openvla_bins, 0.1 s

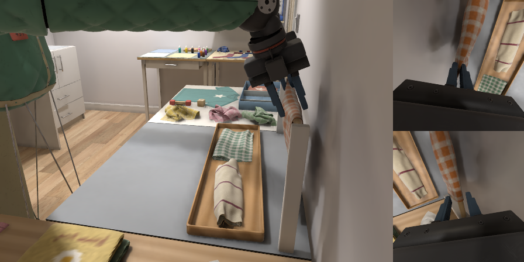R 192 -49 633, 43 83 35, 88 -31 -35, 34. L 237 -121 814, 38 91 16, -89 31 34, 8. Base. Camera 494, -1 -93 -38

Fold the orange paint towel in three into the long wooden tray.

128 129 128 128 128 128 80 128 128 128 128 128 128 9 128 128 128
